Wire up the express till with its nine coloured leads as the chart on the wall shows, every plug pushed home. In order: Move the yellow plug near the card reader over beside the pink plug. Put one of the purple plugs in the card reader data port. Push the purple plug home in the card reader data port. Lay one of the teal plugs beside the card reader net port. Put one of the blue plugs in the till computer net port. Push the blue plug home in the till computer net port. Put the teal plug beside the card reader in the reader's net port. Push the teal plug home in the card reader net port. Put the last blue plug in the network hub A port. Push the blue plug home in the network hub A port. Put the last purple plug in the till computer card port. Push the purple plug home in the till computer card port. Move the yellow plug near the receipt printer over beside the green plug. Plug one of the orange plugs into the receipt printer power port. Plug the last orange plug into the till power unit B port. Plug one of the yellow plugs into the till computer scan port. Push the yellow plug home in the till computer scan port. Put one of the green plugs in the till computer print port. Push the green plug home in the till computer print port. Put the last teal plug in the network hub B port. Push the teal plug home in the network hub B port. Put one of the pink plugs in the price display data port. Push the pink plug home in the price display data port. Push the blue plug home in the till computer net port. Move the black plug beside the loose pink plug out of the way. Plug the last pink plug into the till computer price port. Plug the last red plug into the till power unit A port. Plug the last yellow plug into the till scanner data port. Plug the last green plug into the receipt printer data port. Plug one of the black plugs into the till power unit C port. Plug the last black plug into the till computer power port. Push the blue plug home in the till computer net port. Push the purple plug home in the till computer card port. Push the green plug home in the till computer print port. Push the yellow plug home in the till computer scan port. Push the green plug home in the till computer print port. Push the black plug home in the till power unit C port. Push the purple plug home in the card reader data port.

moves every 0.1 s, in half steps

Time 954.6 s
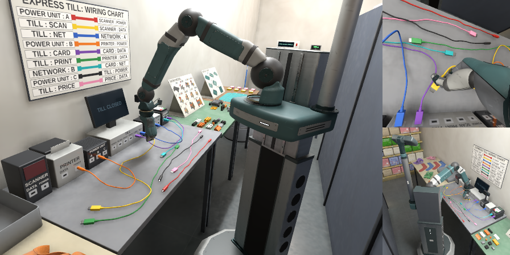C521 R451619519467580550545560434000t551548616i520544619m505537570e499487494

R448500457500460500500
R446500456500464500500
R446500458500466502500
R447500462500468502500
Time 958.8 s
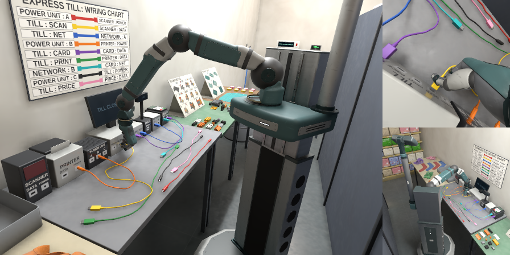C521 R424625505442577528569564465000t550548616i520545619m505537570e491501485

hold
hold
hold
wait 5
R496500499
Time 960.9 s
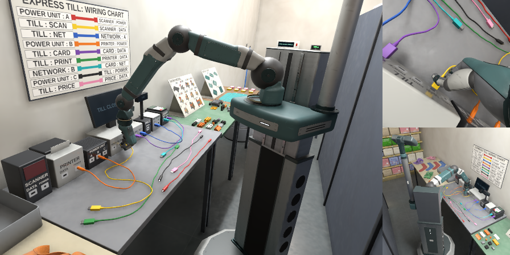C521 R424625505442577528569564465000t549549616i520546620m505537570e491501486

hold
hold
R494502501
hold
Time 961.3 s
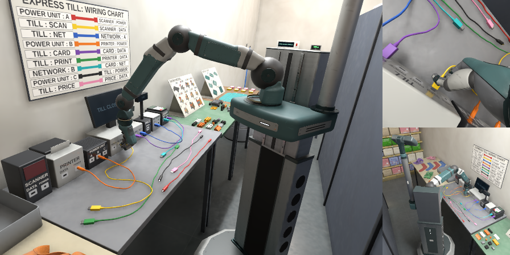C521 R424625505442577528569564465000t549549616i520546620m505537570e491501486

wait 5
Rt489500503
hold
hold
hold
R494500500t490501502
hold
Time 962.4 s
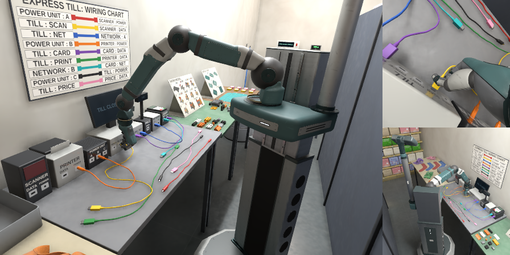C521 R424625505442577528569564465000t549549616i520546620m505537570e491501486

hold
hold
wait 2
R494500500
hold
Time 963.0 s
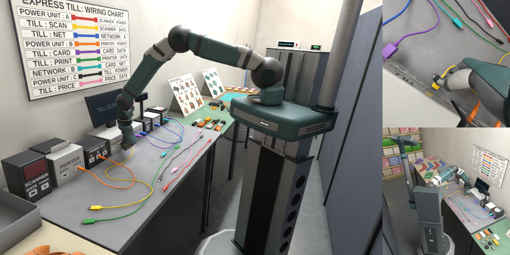C521 R424625505443577528569564465000t549549616i520546620m505537570e491501486

hold
R492500502
R493500504
hold
hold
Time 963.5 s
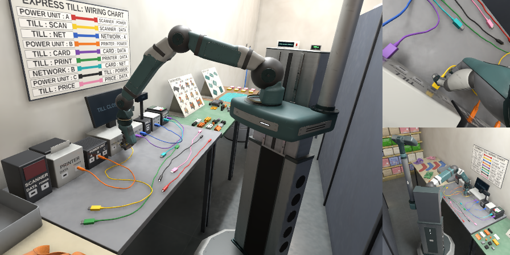C521 R423625505443577528569564465000t548549616i520547620m505537570e491501486

R492500502
R492500500
hold
R490500500
R491500504
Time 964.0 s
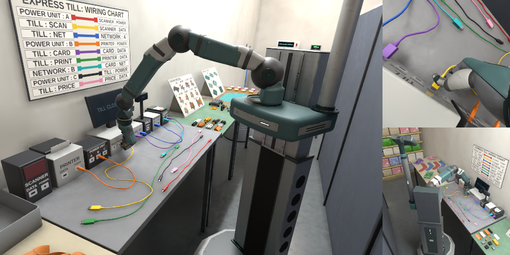C521 R423625505443577528569564465000t549550615i520547620m505537570e491501486

hold
R493500506
hold
R490500502
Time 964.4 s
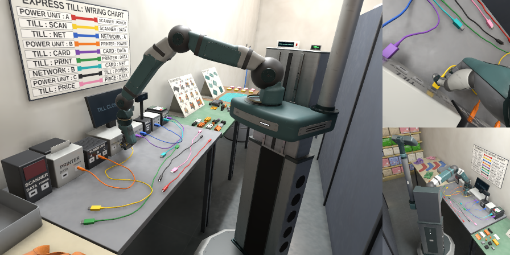C521 R423625505443577528569564465000t548550616i520548620m505537570e491501486

hold
hold
Ri500494497
Ri500491495
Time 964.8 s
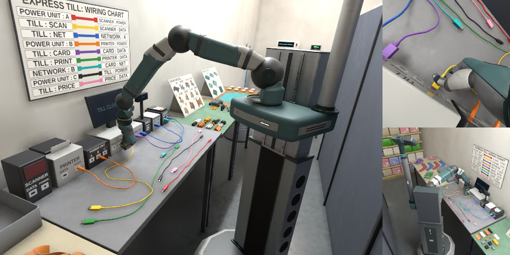C521 R423625505443577528569564465000t548550615i520547620m505537570e491501486

Ri499488493
hold
R491500504t488502502i498491494
Ri498493496
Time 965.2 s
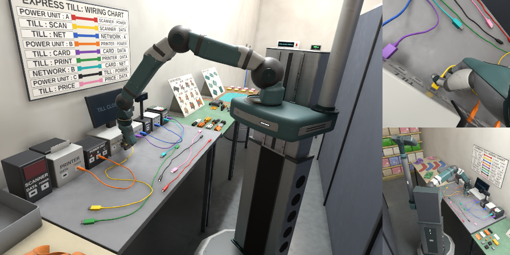C521 R424625505443577528569564465000t550548616i521544618m505537570e491501486

hold
hold
hold
hold
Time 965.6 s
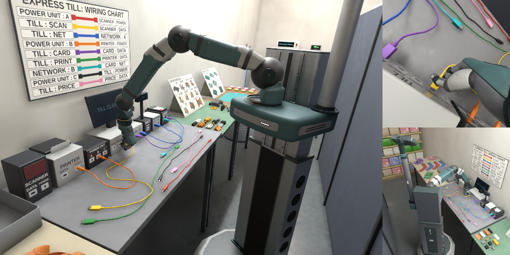C521 R424625505443577528569564464000t552546615i522544618m505537570e491501485

R489498507
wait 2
R491498504
hold
R490500502
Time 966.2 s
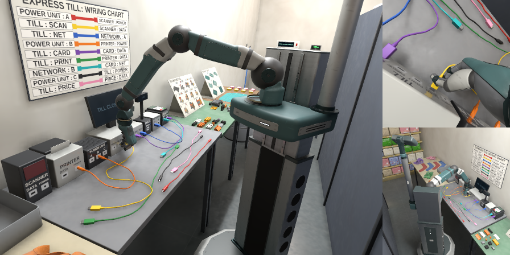C521 R424625505443577528568564464000t552546615i522544618m505537570e491501485

R489500499
R489500499
hold
R490502502
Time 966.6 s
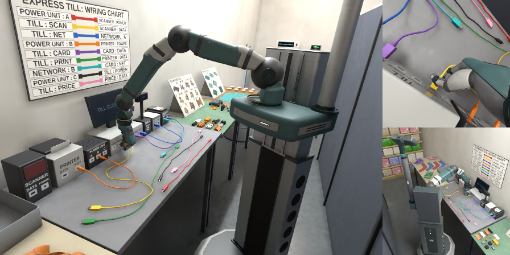C521 R423625504443577528568564464000t552545616i521541616m505537570e490501485

R491502504
hold
hold
R490500500
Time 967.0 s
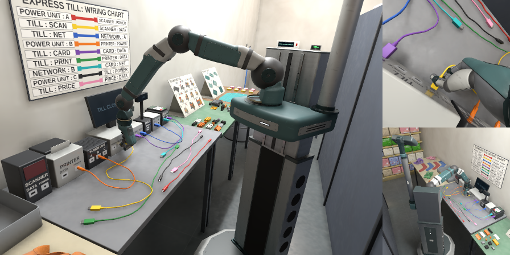C521 R423625505443577528568564464000t552545616i521541616m505537570e490502485

hold
hold
hold
R490502502
hold
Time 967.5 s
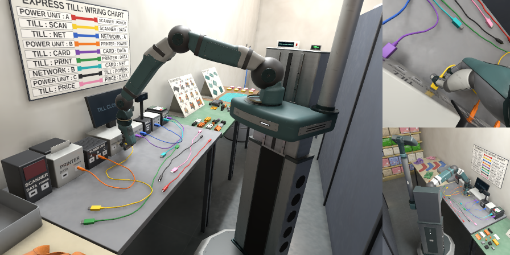C521 R423625505443577528568564464000t552545616i521541616m505537570e490502485

hold
R488502501
R488504501
hold
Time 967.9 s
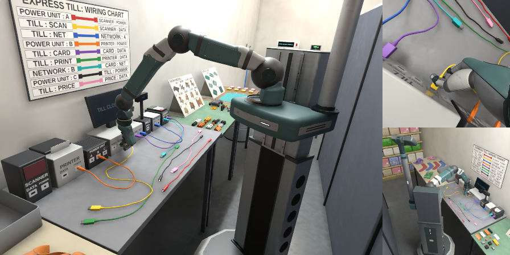C521 R423626505443577528568564464000t552545616i521541616m505537570e490502485

R488504503
hold
hold
hold
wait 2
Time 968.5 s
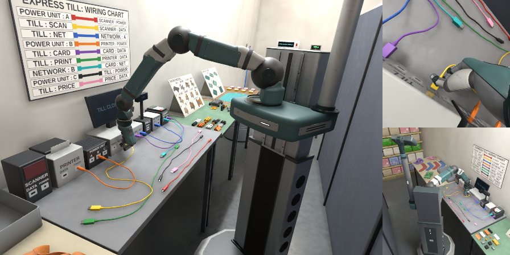C521 R423626505443577528568564464000t552545616i521541616m505537570e490502485

R487502499
hold
R487502497
R485502498
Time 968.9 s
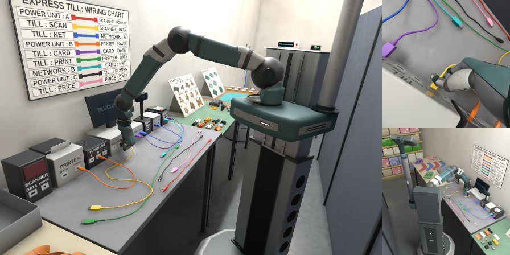C521 R423626504443577528568564464000t553546615i521541616m505537570e490502485

hold
hold
R488504503
R489502505
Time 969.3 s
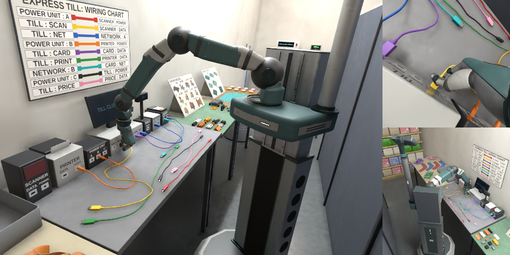C521 R422626504443577528568564464000t553546615i521540616m505537570e490503485

hold
hold
R488502501
hold
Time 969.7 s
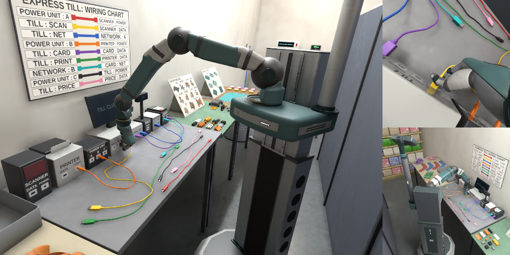C521 R422626504443577528568564464000t553546615i521540616m505537570e490503485

hold
R488502501
hold
R486502501
hold
R486502501
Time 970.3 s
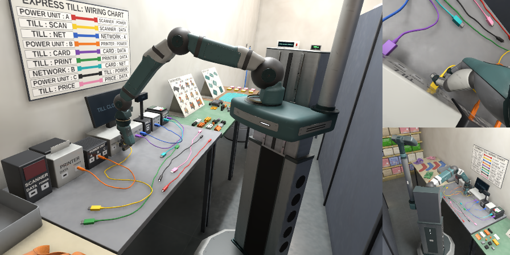C521 R422626504443577528568564464000t553547615i521540616m505537570e490503485

R484502504
hold
R484502504
hold
R482502502
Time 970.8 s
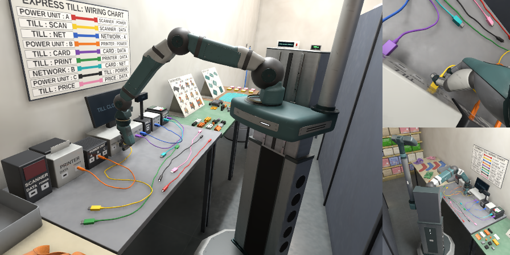C521 R422626505443577528568564464000t553547615i521540616m505537570e490503485

hold
hold
hold
R494502500
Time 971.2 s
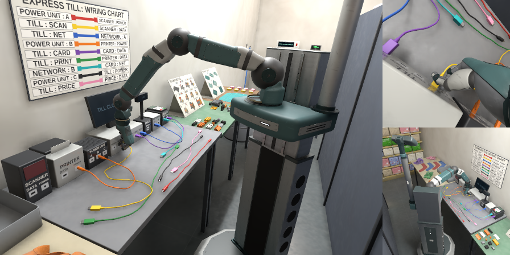C521 R421626505443577528568564464000t553550613i519537614m505537570e490504485

R498500500
hold
Ri502504503
Rt495498503
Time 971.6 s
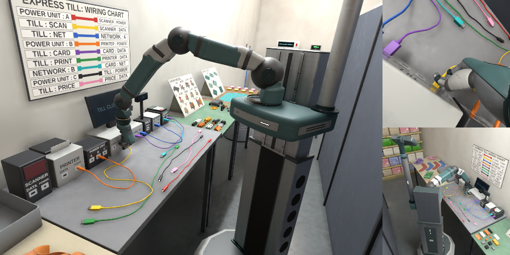C521 R421625506442577528568564465000t548552614i518534612m505537570e490503486

Ri503506504
Rt502496501i502505504
Rt503496501i502506504
Rt503496500i502505503
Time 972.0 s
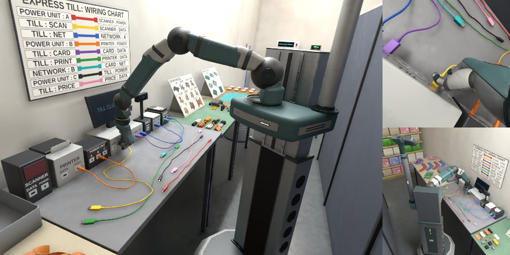C521 R421625505442577528569564465000t552550614i519536614m505537570e490503485

Rt503498500i501504502
Rt504499499i501502501
R502504501
Rt503499499
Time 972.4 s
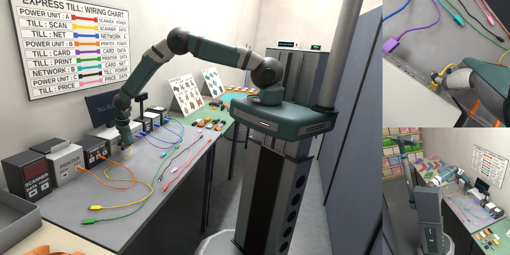C521 R421625505442577527569564465000t557549613i519537614m505537570e490503485

hold
Rt502501499i500501501
Rt502502499
Rt502502498
Rt503501498
